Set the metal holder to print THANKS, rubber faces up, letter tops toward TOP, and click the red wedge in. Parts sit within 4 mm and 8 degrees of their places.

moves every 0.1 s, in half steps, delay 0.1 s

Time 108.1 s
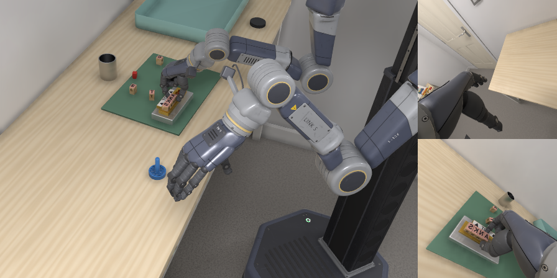C543 R489733543498600500408498539010t515530625i515565625m507545562r490543556l478542551e590704542 L508679412500600500590500544096t515512623i521394624m504394625r487393622l472396602e583685429

R507474534500478500500r500498506l500499504
R511484561500462498500m499500506r500499504l501498504
R515494585500448498500m499500506r500500503l501499506
R517498603500436498500r500500502
R518500615500428500500r500500502e461498562
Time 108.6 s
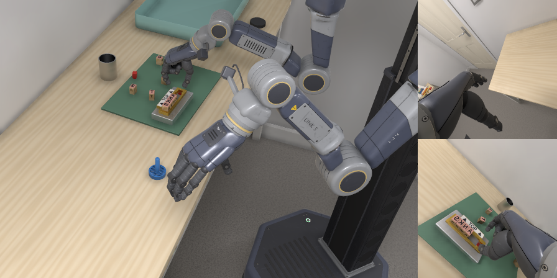C543 R491728556499600500401499514021t515522625i515572625m506544571r490541561l479539556e589704541 L508679412500600500590500544096t515512623i521394624m504394625r487393622l472396602e583685429

R516498619500426500500m500500502r500500502
R520498619502426500500r500500502
R517500605500430502500r500500502e450472597
R514506591500440502500r500500502
R510510569500452500500
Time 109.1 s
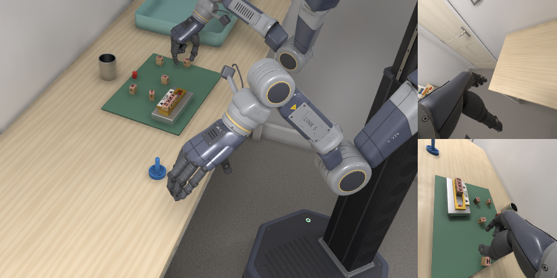C543 R496728588500600500414500449022t515522625i515572625m506544574r490540565l479539559e577701564 L508679412500600500590500544096t515512623i521394624m504394625r487393622l472396602e583685429

R510514551500466500500
R509512531502480500500
R505506516502490500500
hold
R502500500
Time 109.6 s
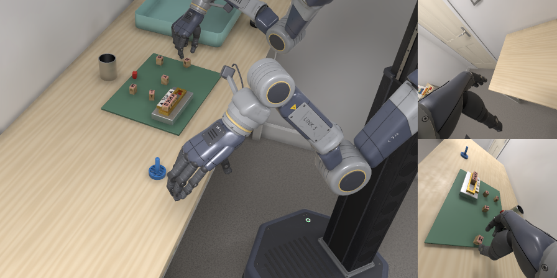C543 R498731600500600500432500427022t515522625i515572625m506544574r490540566l479539559e571694576 L508679412500600500590500544096t515512623i521394624m504394625r487393622l472396602e583685429

hold
hold
hold
R504508498t500506500i500495500
R504520496
R502524498
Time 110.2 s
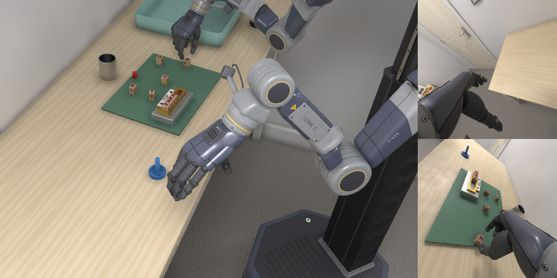C543 R498733600500600500432500427018t515524625i516570625m506544574r490540566l479539559e571694576 L508679412500600500590500544096t515512623i521394624m504394625r487393622l472396602e583685429

R502524500t500505500i500495500
R502518500t500505500i500495500
R502512498i500495500
R502506498t500505500i500495500
Rt500501500i500499500
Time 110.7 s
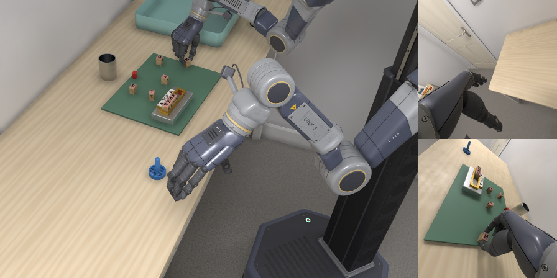C543 R498738600500600500432500427008t515531625i516564626m506544574r490540566l479539559e572695575 L508679412500600500590500544096t515512623i521394624m504394625r487393622l472396602e583685429

Rt500506498i500494498m500500499r500500499
Rt501512496i501489496m500500497r500500497l500500498
R502496500t501515495i502486495
R502484500m500500497r500500497l501500497
R502470498500502500500i502486496m500500497r500500497
R501452488500508500500t501514496m500500497l501501497
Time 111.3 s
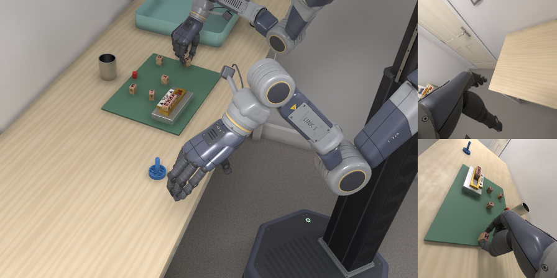C543 R498737600500600500432500426006t515532624i515562625m506544572r490540563l479539557e572695575 L508679412500600500590500544096t515512623i521394624m504394625r487393622l472396602e583685429

R500438472500518500500m500500497r500500497
R495446438500540500500
R492462408500560500500m500500497r500501497l500500498
R489480391500572500500
R488492387500576500500
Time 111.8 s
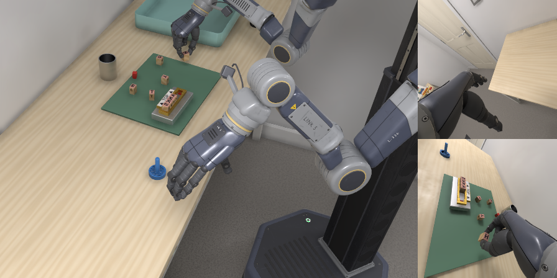C543 R496725588500600500414500449006t515532624i515562625m506544568r490541559l479540554e576700564 L508679412500600500590500544096t515512623i521394624m504394625r487393622l472396602e583685429

R488496387500576500500m500500497r499501498l500501499
R489498393500574500500
R492498406500566502500
R493500420500556502500m500501498r500501499l500501499
R493502440500542502500
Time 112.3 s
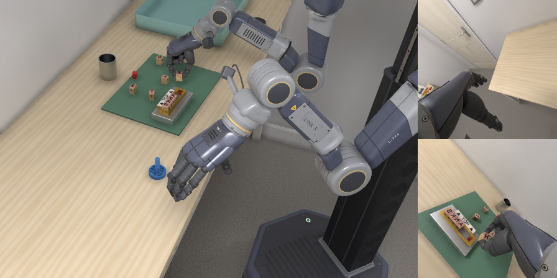C543 R492724558500600500401500515006t515532624i515562625m506544564r490542557l479541552e587705543 L508679412500600500590500544096t515512623i521394624m504394625r487393622l472396602e583685429

R495502460500530502500
R498500478500518500500
R501500490
hold
hold
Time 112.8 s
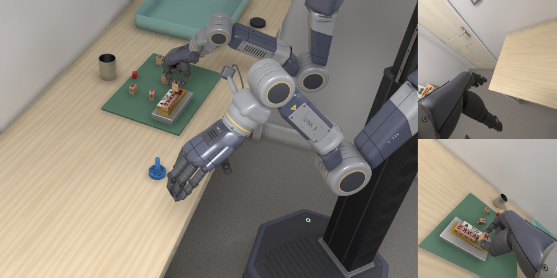C543 R491724548500600500408499538007t515532624i515562625m506545562r490543556l478542551e587705543 L508679412500600500590500544096t515512623i521394624m504394625r487393622l472396602e583685429

hold
R502500502500502500500
hold
R502498500
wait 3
R502504500500500504500
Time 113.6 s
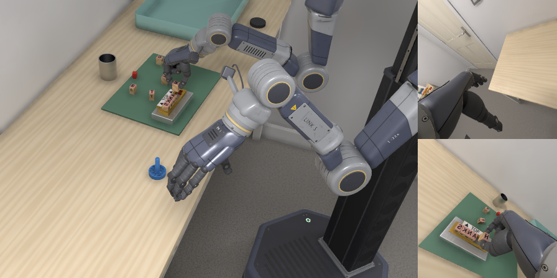C543 R491724548500600500408500539007t515532624i515562625m506545562r490543556l478542551e587705543 L508679412500600500590500544096t515512623i521394624m504394625r487393622l472396602e583685429

R504510498501502506500
R504516498
R502520498
R500518498
R500516496
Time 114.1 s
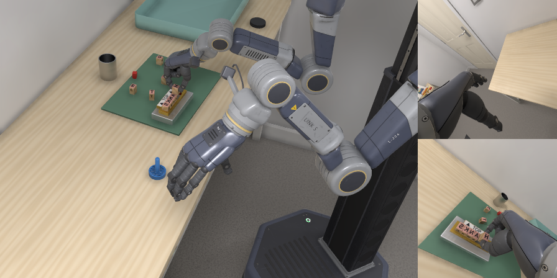C543 R491727547497600501408497540007t515532624i515562625m506545562r490543556l478542551e590704541 L508679412500600500590500544096t515512623i521394624m504394625r487393622l472396602e583685429

R502516498
R504514500
R502512500
R502508500
R502504500
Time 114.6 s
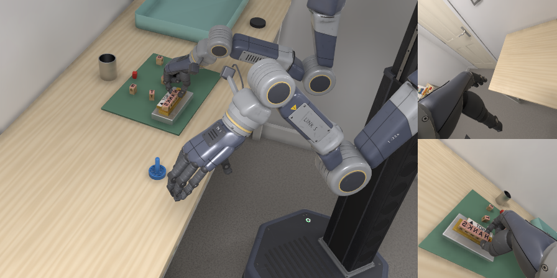C543 R491732547497600501408497540007t515532624i515562625m506545562r490543556l478542551e592704540 L508679412500600500590500544096t515512623i521394624m504394625r487393622l472396602e583685429

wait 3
Rt501507498i501493498
R502500500t500499500i500499500
Rt500498500i500501500
R502496500t500498500i500503500
R502488500t500497500i500504500
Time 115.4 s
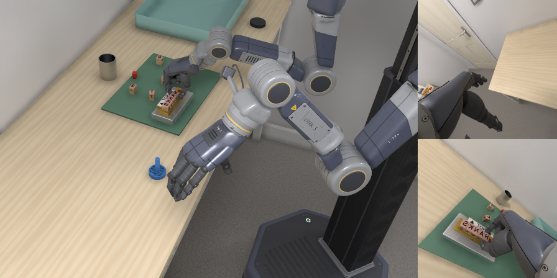C543 R491733547497600501408497540010t515530624i515563626m506545562r490543556l478542551e592704540 L508679412500600500590500544096t515512623i521394624m504394625r487393622l472396602e583685429

R500478500500502500500t500493500i500508500m500500502r500499502l500499501
R496472502500510500500t501492500i500507500m500497504r500497503l500499504
R489474507500524500500m500499506r500498506l500499503
R475484510500550498500t500497500m500500506r500499504l501499505e428496554
R461496513500572498500m500500506r500500503l501499504
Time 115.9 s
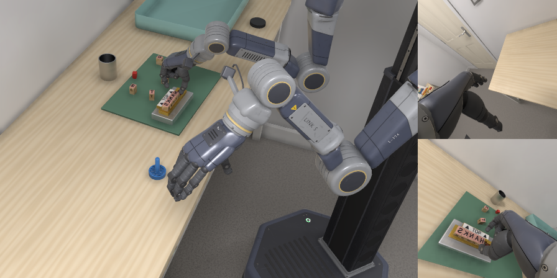C543 R489728547498600501415498552021t515522624i515572626m506544567r490540560l478540554e587705543 L508679412500600500590500544096t515512623i521394624m504394625r487393622l472396602e583685429

R452498520500586498500m500500505r500500502l501499504 L500500500
R451498518498588500500m500500502r500500502
R457502516498580500500m500500502r500500502l500500502
R465508511498568500500m500500502r500500502
R475512508498550500500r500500502
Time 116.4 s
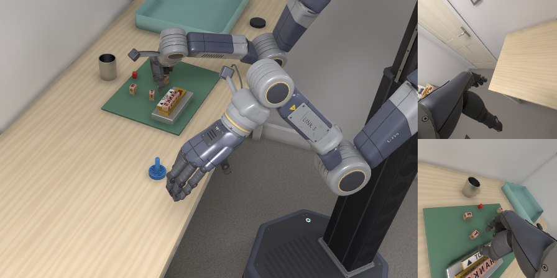C543 R476728552500600501474499597022t515521624i515572626m507544573r490540564l479539559e557698554 L508679412500600500590500544096t515512623i521394624m504394625r487393622l472396602e583685429

R485514507498534500500
R494510504498520500500
R498504502500510500500
R500502500
hold
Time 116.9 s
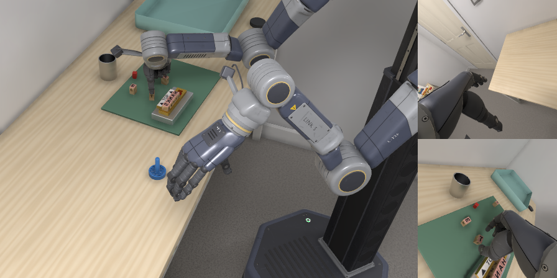C543 R472731554501600500498500600022t515521624i515572626m507544574r490540566l479539560e547693551 L508679412500600500590500544096t515512623i521394624m504394625r487393622l472396602e583685429

hold
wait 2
R502508502500500502500t500506500i500494500
R502518502
R504524500i500494500
R504524498t500505500i500494500
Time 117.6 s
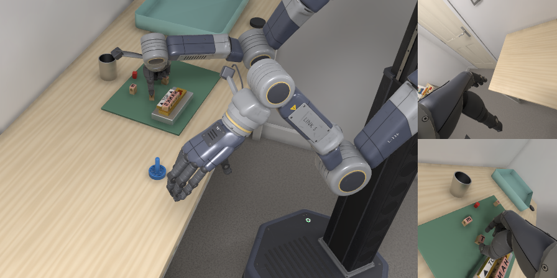C543 R472733554500600500498500600018t515524625i515569626m507544574r490540566l479539560e547693551 L508679412500600500590500544096t515512623i521394624m504394625r487393622l472396602e583685429

R502520500t500504500i500494500
R502512500t500505500i500493500
R502504500t500505500i501493500
Rt500503499i501495498
R504500500t501508497i502490496m500500498r500501498l500500498
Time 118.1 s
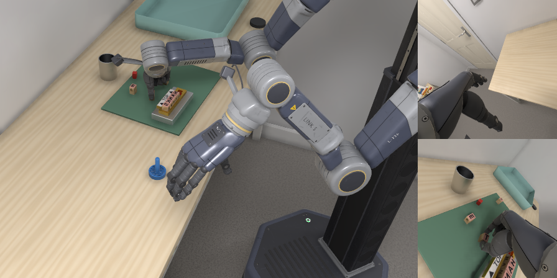C543 R472738554500600500498500600008t515530625i515562627m507544574r490540566l479539560e548694550 L508679412500600500590500544096t515512623i521394624m504394625r487393622l472396602e583685429

Rt501514495i502486494m500500497r500500497l501500497
R502496500t502516495
R502484500m500500497r500500497l501501497e493494509
R504468500500498500500m500500497r500500497
R508450499500490500500m500500497l500500498
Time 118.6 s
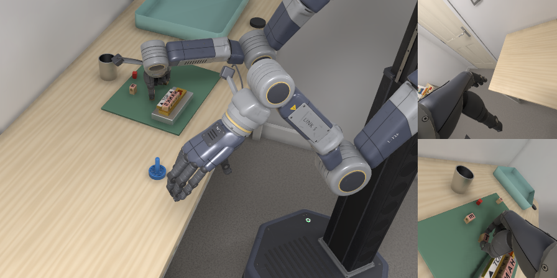C543 R472738553500600500498500600007t515530624i516560625m507544572r490540563l479539557e548694551 L508679412500600500590500544096t515512623i521394624m504394625r487393622l472396602e583685429

R516438499500476500500m500500497r500500497l500500498
R534446497500450500500
R548464496500426500500m500500497r500501497l500501498
R556482495500414500500
R556494495500412500500m500500497l500501498
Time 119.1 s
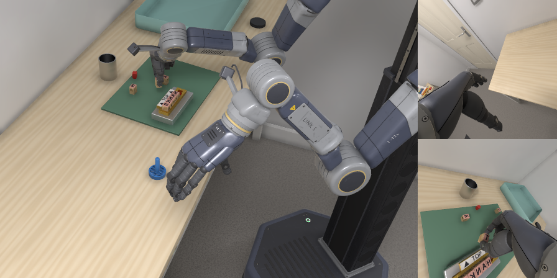C543 R479725553500600500463500593007t515530624i516560625m507544567r490540558l479540553e559698555 L508679412500600500590500544096t515512623i521394624m504394625r487393622l472396602e583685429

R552498494500420500500m500500497r499501499
R544498494500432500500
R532500495502448500500
R522502498502464502500m500501499r500501499
R514502501500480502500
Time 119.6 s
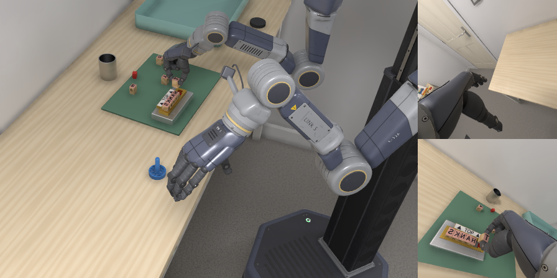C543 R491724551500600500412500548007t515530624i516560625m507544563r490542557l478541552e586704545 L508679412500600500590500544096t515512623i521394624m504394625r487393622l472396602e583685429

R508502499500490500500
hold
hold
hold
hold
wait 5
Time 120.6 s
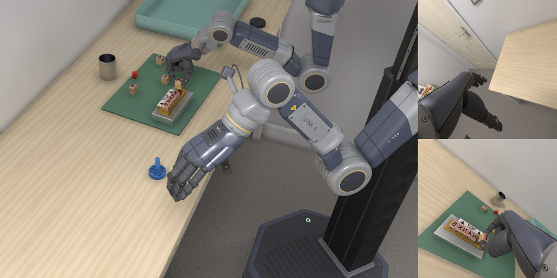C543 R492724551500600500408500539007t515530624i516560625m507545563r490542556l478541551e589704542 L508679412500600500590500544096t515512623i521394624m504394625r487393622l472396602e583685429

R502500502
hold
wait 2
R502504500502500502500
R502512500502502504500
R502516498502502504500
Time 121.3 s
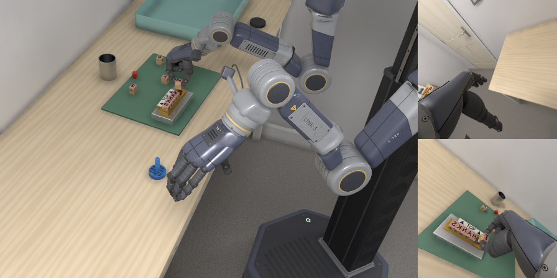C543 R492725552499600501408499539007t515530624i516560625m507545563r490542556l478541551e589704542 L508679412500600500590500544096t515512623i521394624m504394625r487393622l472396602e583685429

R500518498
R500518496
R502516496
R502516498
R502516500
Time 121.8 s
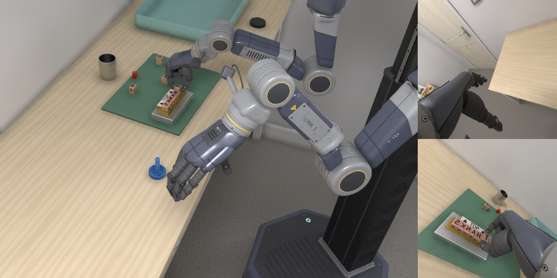C543 R492730551498600502408497540007t515530624i516560625m507545563r490542556l478541551e592704539 L508679412500600500590500544096t515512623i521394624m504394625r487393622l472396602e583685429

R502512502
R502508502
hold
R502500500
hold
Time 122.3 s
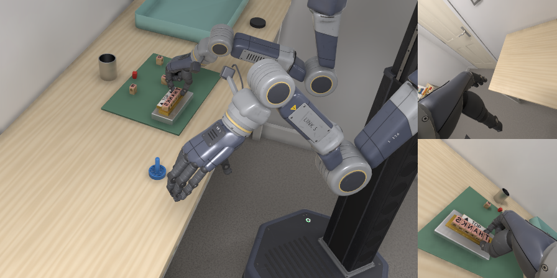C543 R492733551498600502408497540007t515530624i516560625m507545563r490542556l478541551e593704538 L508679412500600500590500544096t515512623i521394624m504394625r487393622l472396602e583685429

hold
R502500500t501507498i501493498
R502502500t500499500i500499500
R502500500t500498500i500501500
R502496500t500498500i500503500
R502488500t500497500i500504500
R500478502500502500500t500496500i499507500m500500502r500499502l500499502
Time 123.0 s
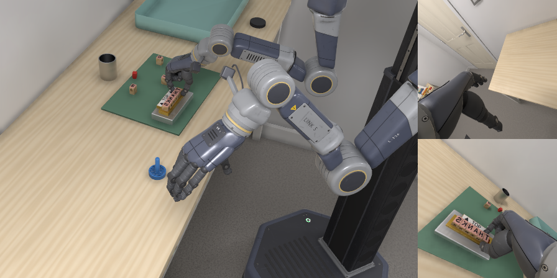C543 R492733551498600502408497540011t515527624i516562625m507545563r490542556l478541551e593704538 L508679412500600500590500544096t515512623i521394624m504394625r487393622l472396602e583685429

R489472511500512500500t500498500m500497504r500497503l500499504
R474474522500528500500i500503500m500499506r500499506l500499503
R447486543498556498500i500501500m499500506r500499504l501499505e405494582
R423496563498580498500m499500506r500500503
R410498576500590498500m500500505r500500502l501499504
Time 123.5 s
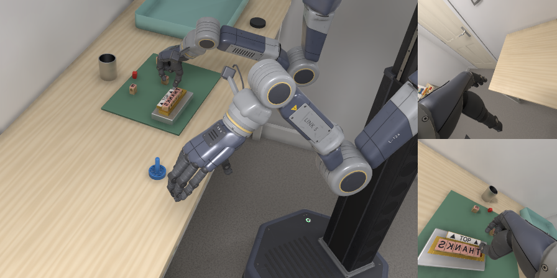C543 R483728558499600501425499566016t515525624i515568625m506544569r490540562l478540556e581704549 L508679412500600500590500544096t515512623i521394624m504394625r487393622l472396602e583685429

R408496574498592500500m500499503r500500502l500500502
R417500565498584502500m500500502r500500502
R430506554498572502500r500500502l500500501
R449512542500556502500m500501501r500500502
R464516529500540502500
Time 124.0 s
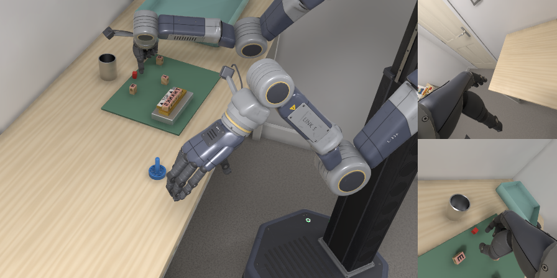C543 R461729576500600500492500600016t515525624i515569626m506543573r490540565l478539559e543689559 L508679412500600500590500544096t515512623i521394624m504394625r487393622l472396602e583685429

R481514518500524502500
R493506509500510500500
R500502504500504500500
hold
hold
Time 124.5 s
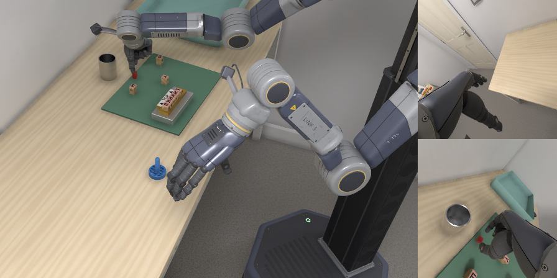C543 R456732579500600500509500600016t515525624i515569626m506544574r490540566l478539560e533681557 L508679412500600500590500544096t515512623i521394624m504394625r487393622l472396602e583685429

hold
hold
R504508500
R506518499
R506522499
R502522500
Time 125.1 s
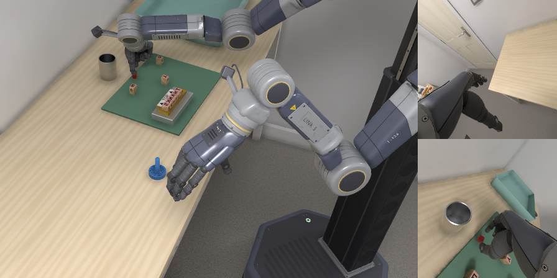C543 R457735579500600500509500600016t515525624i515569626m506544574r490540566l478539560e534682557 L508679412500600500590500544096t515512623i521394624m504394625r487393622l472396602e583685429

R502518498
R502512498
hold
hold
hold
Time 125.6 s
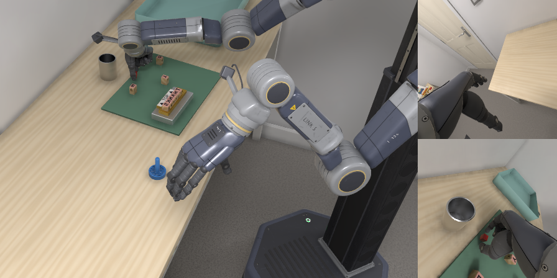C543 R457739579500600500509500600016t515525624i515569626m506544574r490540566l478539560e533682556 L508679412500600500590500544096t515512623i521394624m504394625r487393622l472396602e583685429

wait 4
Rt500504500i500495500
hold
Rt500504500i500494500
Rt500504500i500494500
Rt500504500i501494500
Ri501494500
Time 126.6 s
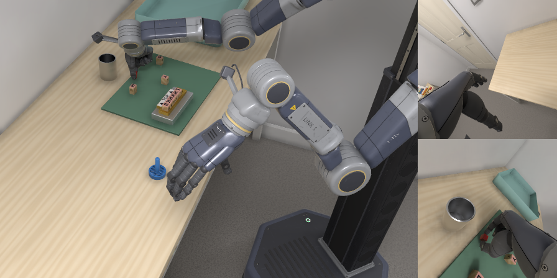C543 R457739579500600500509500600009t515530624i515562626m506544574r490540566l478539560e533682556 L508679412500600500590500544096t515512623i521394624m504394625r487393622l472396602e583685429

Rt500504500i501494500
Rt500501500i500498499
Rt501506498i501493497m500500499r500500499l500500499
Rt501511496i502488495m500500497r500500497l501500497
Rt501514495i502486495
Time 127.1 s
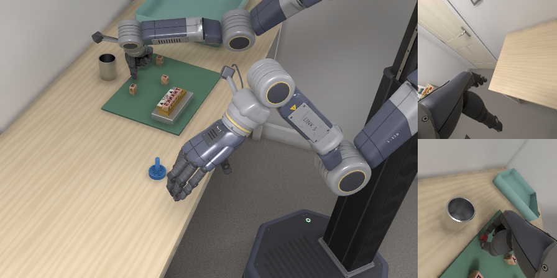C543 R457739579500600500509500600004t515532624i516558625m506544574r490540566l478539560e533682556 L508679412500600500590500544096t515512623i521394624m504394625r487393622l472396602e583685429

Rm500500497r500500497
R504488500m500500497r500500497l501500497
R504474500m500500497
R510456495502494500500m500500497r500500497e509504513
R523438486502482500500m500500497r500500497l500500498
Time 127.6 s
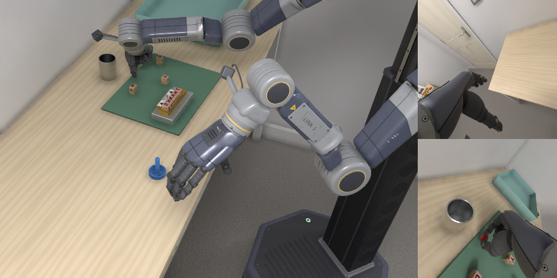C543 R457738579500600500509500600002t515533624i516557625m506544570r490540561l479539556e534682557 L508679412500600500590500544096t515512623i521394624m504394625r487393622l472396602e583685429

R542442476500464500500
R559462465498446500500m500500497r500501498l500501498
R571478458500436500500
R580488451500426500500
R591496442500414498500t502513496m500501498r499501499l500501499
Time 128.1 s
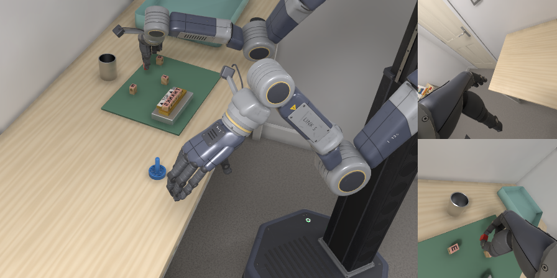C543 R468725572500600500470500596003t515533624i516557625m507544565r491540558l479540553e552694561 L508679412500600500590500544096t515512623i521394624m504394625r487393622l472396602e583685429

R593500440500414498500
R584498447500422500500
R565498458500436502500m500500499r500501499l500501499
R548502470500454500500
R529502482500472500500
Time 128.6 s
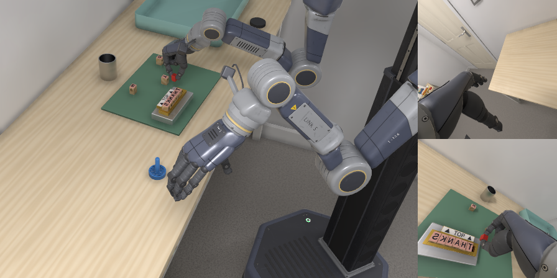C543 R490724558500600500414500551003t515533624i516557625m507545563r490541557l478541552e585705546 L508679412500600500590500544096t515512623i521394624m504394625r487393622l472396602e583685429

R515502493500486500500r500502499
R506500499500494500500
R504500500
hold
hold
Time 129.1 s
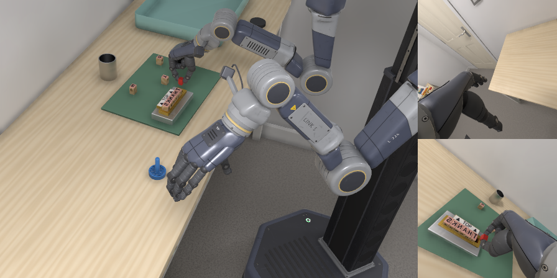C543 R494725555500600500408500539003t515533624i516557625m507545563r490543556l478542551e590704540 L508679412500600500590500544096t515512623i521394624m504394625r487393622l472396602e583685429

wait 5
R502500500
hold
hold
R500506500502502500500
R500512500502504502500
R500516498
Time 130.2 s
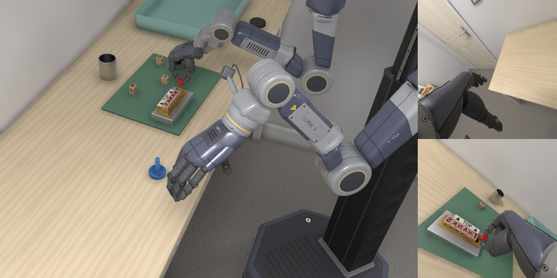C543 R494726555500600501408500540003t515533624i516557625m507545563r490543556l478542551e590704540 L508679412500600500590500544096t515512623i521394624m504394625r487393622l472396602e583685429

R500518498500502500500
R500518498
R502516498
R502514500
R502514500
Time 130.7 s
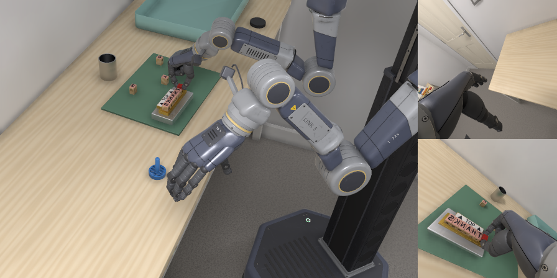C543 R494731554500600501409499541003t515533624i516557625m507545563r490543556l478542551e592704538 L508679412500600500590500544096t515512623i521394624m504394625r487393622l472396602e583685429

R502512500
R502508502
hold
hold
hold
Rt501507498i501493498
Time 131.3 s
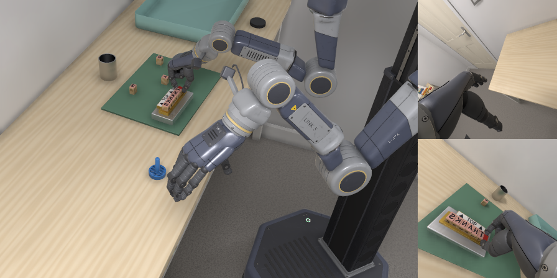C543 R493733555499600501409499541003t515533624i516557625m507545563r490543556l478542551e593704537 L508679412500600500590500544096t515512623i521394624m504394625r487393622l472396602e583685429

R502504500t500501500i500500501
R502502500t500499500i500502500
R504500500t500498500i500504500
R502494500t500497499i499504499
R502484500t500497500
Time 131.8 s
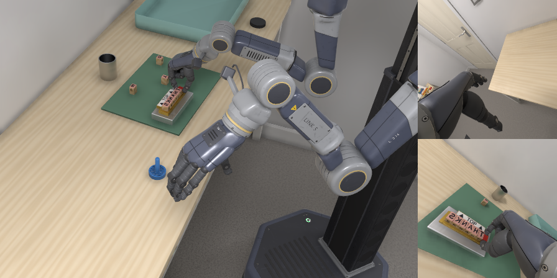C543 R494733555500600501409499541007t515530624i516559625m507545563r490543556l478542551e593704537 L508679412500600500590500544096t515512623i521394624m504394625r487393622l472396602e583685429

R502476502500498500500t500499500i499505500m500500502r500499502l500499501
R502476502498496500500m500499505r500498504l500498504
R502484500498496500500m500497506r500497505l501497504
Rm500500505r500498506l501499505
Rm499501504r500499503
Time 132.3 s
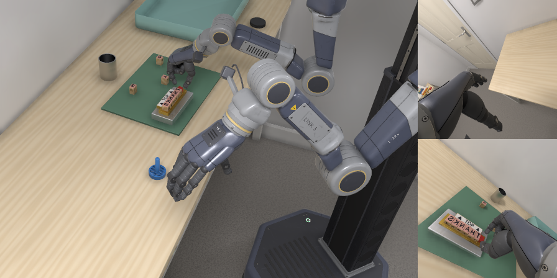C543 R494729555500600500408500539010t515529624i515565625m507543568r490541560l478539555e591704539 L508679412500600500590500544096t515512623i521394624m504394625r487393622l472396602e583685429

Rm499501504r500500502l500500503
Rm500500502r500500502
Rm500500502l500500502
Rm500500502r500500502
Rr500500502
Rt500503500i500496500m500500502
R502500502i500495500
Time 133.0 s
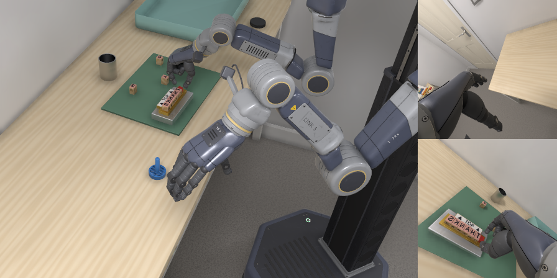C543 R494729555500600500408500539011t515529624i515565625m506544573r490540565l478539559e591704539 L508679412500600500590500544096t515512623i521394624m504394625r487393622l472396602e583685429

Rt500503501i501495500m500500501
R502500502t500503501i501495500
Rt500503500i501495500
R502502500t500505500i500495500
Rt500506500i500495500
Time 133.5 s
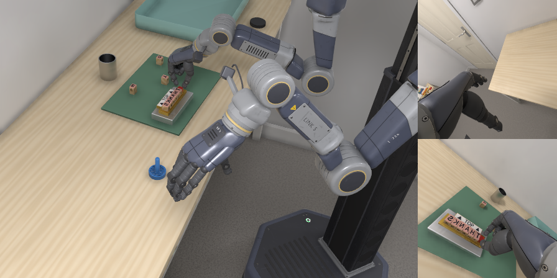C543 R494729555500600500408500539003t515533625i516558626m506544574r490540566l478540559e591704539 L508679412500600500590500544096t515512623i521394624m504394625r487393622l472396602e583685429

R504502500i501495500
Rt500505500i501495500
R502500500i500497499
R502502500t500507498i501493498m500500499r500500499
Rt500506498i500496498m500500497r500500497l501500498
